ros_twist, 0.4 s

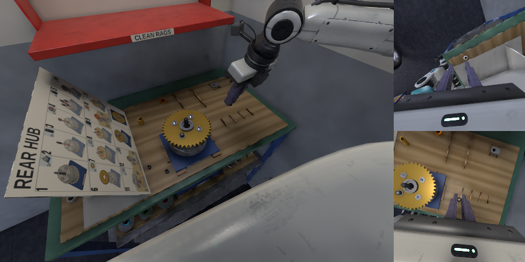R 455 -298 170, 31 5 -95, 18 -98 0, 13. L 376 332 224, -3 -10 -99, 97 -25 0, 36. Base. Head -24 52. Camera 139 -31 499, 57 -25 -79, -40 -92 0

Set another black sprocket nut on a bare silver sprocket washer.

right_twist: {linear: {x: 0.034, y: 0.227, z: 0.037}, angular: {x: 0.00, y: 0.00, z: 0.77}}
right_gripper: {position: 0.000}
left_twist: {linear: {x: 0.000, y: 0.000, z: 0.000}, angular: {x: 0.00, y: 0.00, z: 0.00}}
left_gripper: {position: 0.036}
cmd_vel: {linear: {x: 0.000, y: 0.000}, angular: {z: 0.000}}
head: {pan: 0.00, tilt: 0.00}
